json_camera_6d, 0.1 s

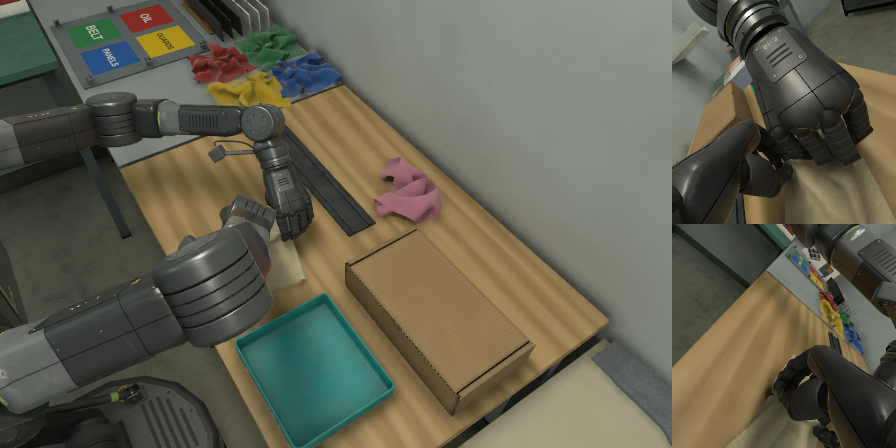R -187 42 1028, 4 59 80, -41 -72 55, 0, tips 15 51 119, 23 55 124, 4 57 125, -13 53 122, -28 55 110. L -105 14 1053, 2 69 72, -42 -65 63, 0, tips 17 -46 121, 21 -60 125, 5 -55 124, -13 -54 122, -27 -56 110. Base. Camera 841, 0 -65 -76
{"right": {"position": [-0.187, 0.042, 1.028], "rotation": [-0.909, 0.356, -0.216, -0.415, -0.722, 0.554], "gripper": 0.000, "thumb": [0.015, 0.051, 0.119], "index": [0.023, 0.055, 0.124], "middle": [0.004, 0.057, 0.125], "ring": [-0.013, 0.053, 0.122], "little": [-0.028, 0.055, 0.110]}, "left": {"position": [-0.105, 0.014, 1.053], "rotation": [-0.909, 0.312, -0.275, -0.415, -0.652, 0.634], "gripper": 0.000, "thumb": [0.017, -0.046, 0.121], "index": [0.021, -0.060, 0.125], "middle": [0.005, -0.055, 0.124], "ring": [-0.013, -0.054, 0.122], "little": [-0.027, -0.056, 0.110]}, "base": [0.000, 0.000, 0.000]}

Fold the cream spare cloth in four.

{"right": {"position": [-0.187, 0.034, 1.018], "rotation": [-0.909, 0.355, -0.217, -0.414, -0.722, 0.554], "gripper": 0.000, "thumb": [0.019, 0.067, 0.111], "index": [0.020, 0.042, 0.118], "middle": [0.005, 0.050, 0.121], "ring": [-0.013, 0.052, 0.122], "little": [-0.028, 0.054, 0.110]}, "left": {"position": [-0.106, 0.006, 1.043], "rotation": [-0.909, 0.311, -0.276, -0.416, -0.652, 0.634], "gripper": 0.000, "thumb": [0.018, -0.068, 0.110], "index": [0.020, -0.042, 0.118], "middle": [0.004, -0.051, 0.122], "ring": [-0.013, -0.054, 0.122], "little": [-0.027, -0.057, 0.110]}, "base": [0.000, 0.000, 0.000]}
